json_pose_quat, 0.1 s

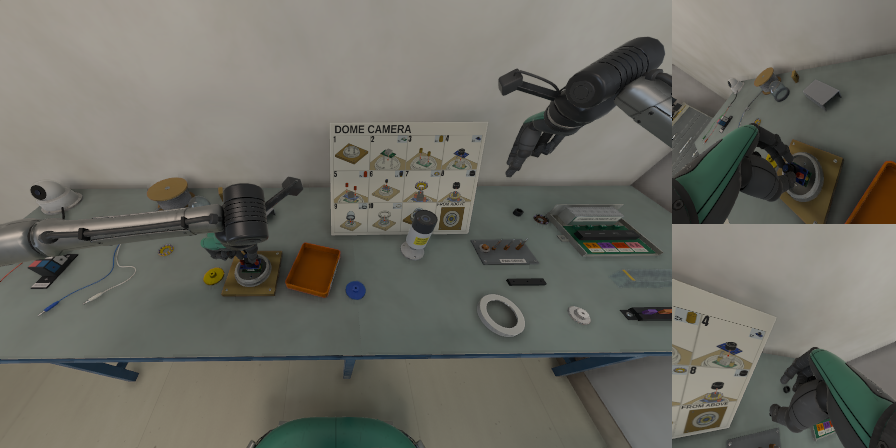R 632 -387 903, 1 0 -100, 87 -49 1, 20, tips 14 23 125, 15 70 126, 6 44 74, -10 41 66, -21 39 59. L 477 189 781, 0 0 -100, -59 -81 0, 12, tips 15 -34 124, 24 -61 125, 6 -61 125, -10 -41 66, -22 -39 60. Base. Head 0 32. Camera 202 0 1178, 68 0 -74, 0 -100 0
{"right": {"position": [0.632, -0.387, 0.903], "rotation": [0.003, 0.865, 0.503, 0.001], "gripper": 0.020, "thumb": [0.014, 0.023, 0.125], "index": [0.015, 0.070, 0.126], "middle": [0.006, 0.044, 0.074], "ring": [-0.010, 0.041, 0.066], "little": [-0.021, 0.039, 0.059]}, "left": {"position": [0.477, 0.189, 0.781], "rotation": [0.001, 0.951, -0.308, 0.002], "gripper": 0.012, "thumb": [0.015, -0.034, 0.124], "index": [0.024, -0.061, 0.125], "middle": [0.006, -0.061, 0.125], "ring": [-0.010, -0.041, 0.066], "little": [-0.022, -0.039, 0.060]}, "base": [0.000, 0.000, 0.000], "head": [-0.001, 0.563]}

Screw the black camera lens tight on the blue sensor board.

{"right": {"gripper": 0.019, "thumb": [0.015, 0.022, 0.125], "middle": [0.006, 0.044, 0.073], "little": [-0.022, 0.039, 0.059]}, "left": {"position": [0.476, 0.189, 0.781], "rotation": [0.001, 0.898, -0.440, 0.001], "gripper": 0.005, "thumb": [0.015, -0.037, 0.124], "index": [0.024, -0.057, 0.125], "middle": [0.006, -0.058, 0.125], "ring": [-0.010, -0.041, 0.067], "little": [-0.021, -0.039, 0.060]}}
